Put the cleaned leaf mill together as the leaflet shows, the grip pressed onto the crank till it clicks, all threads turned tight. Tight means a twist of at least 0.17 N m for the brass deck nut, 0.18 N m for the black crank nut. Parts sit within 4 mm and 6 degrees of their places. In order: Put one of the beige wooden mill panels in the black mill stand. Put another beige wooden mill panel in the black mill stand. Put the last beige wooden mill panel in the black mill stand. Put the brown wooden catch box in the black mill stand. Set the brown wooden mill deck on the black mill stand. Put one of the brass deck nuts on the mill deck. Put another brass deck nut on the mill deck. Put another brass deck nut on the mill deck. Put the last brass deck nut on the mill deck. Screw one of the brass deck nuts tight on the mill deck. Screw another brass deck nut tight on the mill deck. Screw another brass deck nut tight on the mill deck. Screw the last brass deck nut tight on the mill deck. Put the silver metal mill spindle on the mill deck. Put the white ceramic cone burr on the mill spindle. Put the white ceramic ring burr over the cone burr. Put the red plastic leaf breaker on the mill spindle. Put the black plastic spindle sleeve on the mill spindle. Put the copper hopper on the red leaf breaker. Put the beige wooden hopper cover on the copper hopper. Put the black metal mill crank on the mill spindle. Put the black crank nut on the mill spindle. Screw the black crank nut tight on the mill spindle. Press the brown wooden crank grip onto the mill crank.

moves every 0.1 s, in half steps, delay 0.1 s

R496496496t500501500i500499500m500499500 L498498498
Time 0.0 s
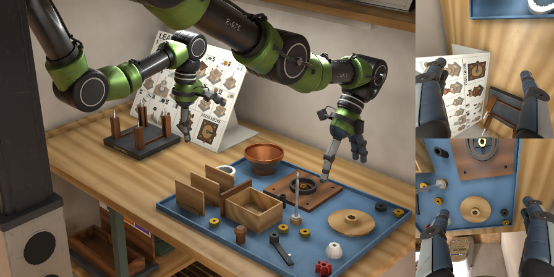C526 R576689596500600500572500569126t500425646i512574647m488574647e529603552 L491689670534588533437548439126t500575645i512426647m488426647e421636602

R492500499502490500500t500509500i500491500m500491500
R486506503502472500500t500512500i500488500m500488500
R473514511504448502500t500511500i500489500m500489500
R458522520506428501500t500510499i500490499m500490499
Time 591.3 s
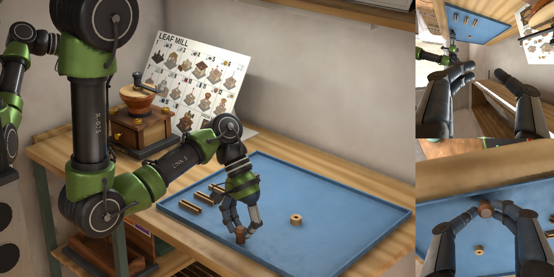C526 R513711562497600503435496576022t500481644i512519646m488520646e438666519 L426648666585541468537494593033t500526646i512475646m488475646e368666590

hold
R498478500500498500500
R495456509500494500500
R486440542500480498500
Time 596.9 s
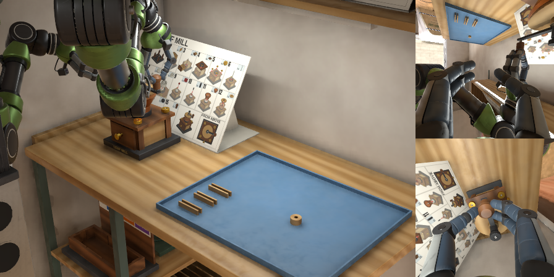C526 R459661682494600501416496446020t500482644i512518646m488519646e448640592 L426648666585541468537494593033t500526646i512475646m488475646e368665590

R513518485511500509500
R513518485511500509500
R509518487509500507500
R505520489507500505500
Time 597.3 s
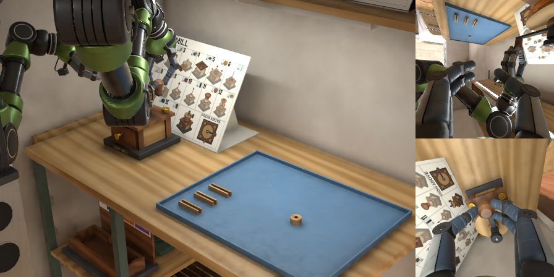C526 R461664681489599507416495446020t500482644i512518646m488519646e450644588 L426648666585541468537494593033t500526646i512475646m488475646e368665590

R503522494
R502524496502500504500
R500528496
R500528496
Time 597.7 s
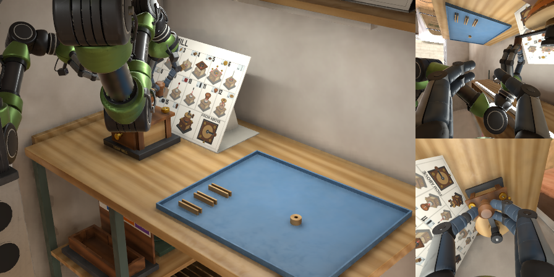C526 R462665680487599510416494446020t500482644i512518646m488519646e451645587 L426648665585541468537494593033t500526646i512475646m488475646e368665590

R498528496t500525488m500480492
hold
hold
hold
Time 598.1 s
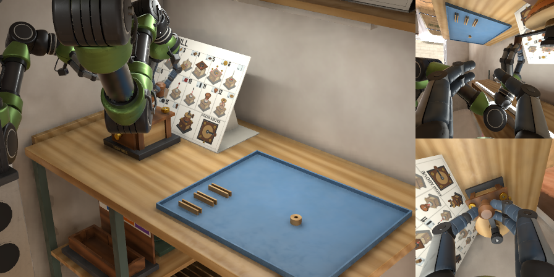C526 R462666680486598511416494446019t500482644i512518646m488519646e451645586 L426648665585541468537494593033t500526646i512475646m488475646e368665590

hold
R496518498
R496510500496500498500
R494500503494500497500
R490492505491500493500
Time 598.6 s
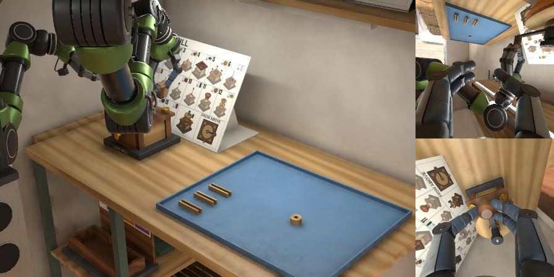C526 R463666680487599509416494446019t500483644i512518646m488519646e451645587 L426648665585541468537494593033t500526646i512475646m488475646e368666590

R487486509491500491500
R485482513489500487500
R485482515489500487500
R487484515489500487500
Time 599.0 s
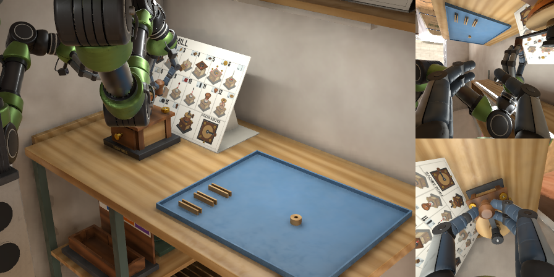C526 R461664682492600504416495446020t500483644i512519646m488520646e449641591 L426648666585541468537494593033t500526646i512475646m488475646e368666590

R491488513491500491500
R497492508
R498494504496500496500
R498496500498500496500
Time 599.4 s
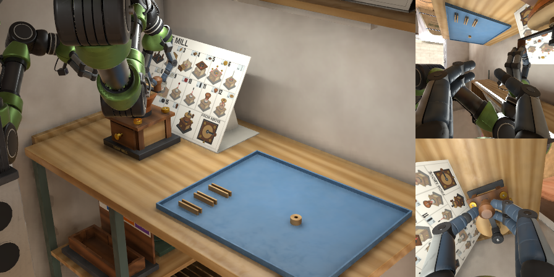C526 R460662684496600499416496446020t500483644i512519646m488520646e447638594 L426648666585541468537494593033t500526646i512475646m488475646e368666590

R496494500498500496500
R492494499497500494500
R490492501495502492500
R488490503493502491500
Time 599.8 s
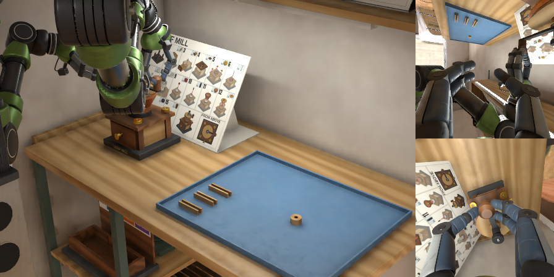C526 R459662684499600497416497446020t500483644i512519646m488520646e446637595 L426648666585541468537494593033t500526646i512475646m488475646e368666590

R486488505491500491500
R487488507491500491500
R489490507493500493500
R494494503498500496500
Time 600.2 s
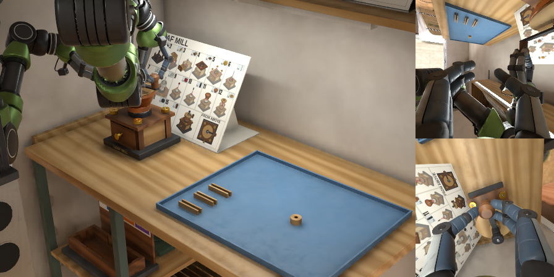C526 R457660686503600492416499447020t500483644i512519646m488520646e444633599 L426648666585541468537494593033t500526646i512475646m488475646e368665590

R503500494504500502500
R509506487509500507500
R515508485511500511500
R514510483511500511500
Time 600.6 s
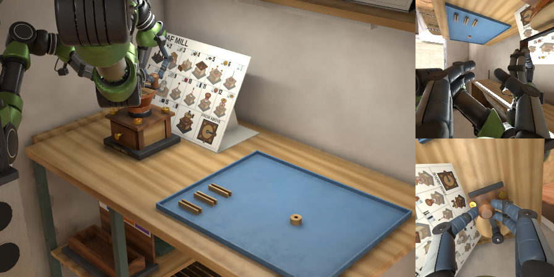C526 R458661685501600495416498446020t500483644i512519646m488520646e445635597 L426648666585541468537494593033t500526646i512475646m488475646e368665590

R511508487
R507504489505500506500t500518492i500484494m500483494
R503502494t500506498i500494499m500494499
Rt500499500i500501500m500501500
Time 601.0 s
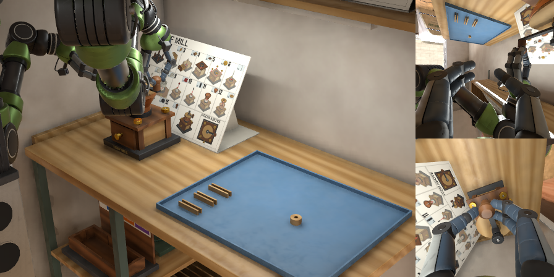C526 R459662684497600499416497446021t500482644i512519646m488520646e447638594 L426648666585541468537494593033t500526646i512475646m488475646e368665590

Rt500498500i500502500m500502500
Rt500498500i500503500m500503500
Rt500497500i500504500m500504500
hold
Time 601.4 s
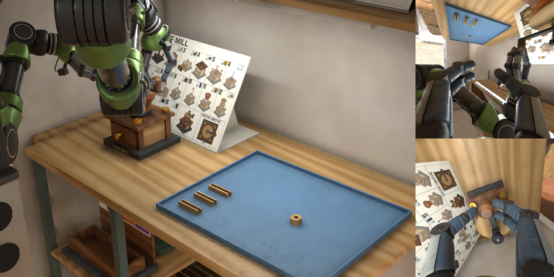C526 R459662684497600499416497446027t500479644i512522647m488523646e447638594 L426648666585541468537494593033t500526646i512475646m488475646e368665590

Rt500498500i500503500m500502500
Rt500497501
Rt500497501
Rt500497501i500501500m500501500
hold
Rt500498500
hold
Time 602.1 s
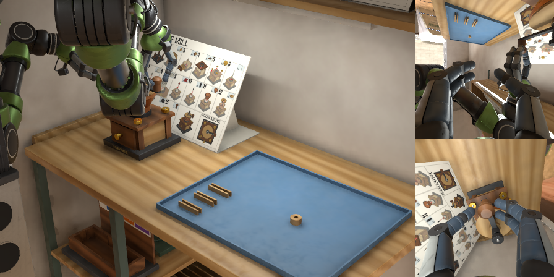C526 R459662683497600499416497446037t500473645i512526647m488526647e447638594 L426648666585541468537494593033t500526646i512475646m488475646e368665590

Rt500499500
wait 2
Rt500498500i500502500m500502500
hold
Ri500502500
R500496496
R500486496
R500468496
R494448501504500500500
